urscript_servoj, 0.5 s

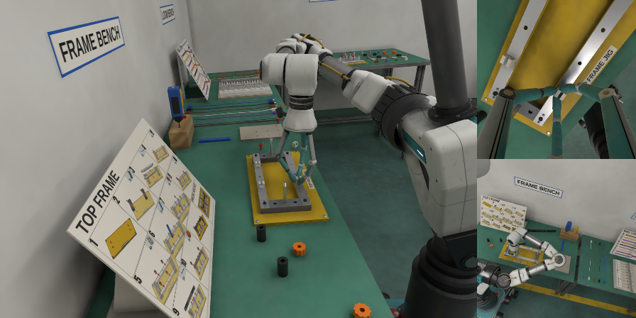R joints 136 54 -96 134 -69 87 71, 385 -125 41, 5 5 -100, -99 -15 -5, 6, tips 0 -6 199, 10 7 199, -8 6 199. Torso joints 132. Base. Camera 447 649 510, 11 -88 -46, -99 -8 -7
servoj([2.3671, 0.9351, -1.6693, 2.3397, -1.2098, 1.5262, 1.2443])
rq_move(247)
set_thumb([0.000, -0.006, 0.199])
set_index([0.010, 0.007, 0.199])
set_middle([-0.008, 0.006, 0.199])
set_torso([0.132])
set_base([0.000, 0.000, 0.0000])

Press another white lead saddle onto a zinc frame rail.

servoj([2.3618, 0.9339, -1.6722, 2.3436, -1.2170, 1.5218, 1.2484])
rq_move(255)
set_thumb([0.000, -0.001, 0.197])
set_index([0.002, 0.001, 0.196])
set_middle([0.000, -0.001, 0.196])
